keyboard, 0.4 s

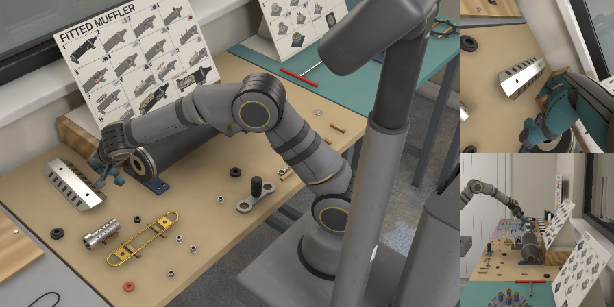R -287 911 952, 16 98 15, -78 3 62, 29, tips 13 11 91, 13 68 92, 5 37 63. Base. Camera 1828, 0 66 75, 100 0 0

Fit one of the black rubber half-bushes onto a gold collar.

> a68 f37 s50 k5 q3 j5
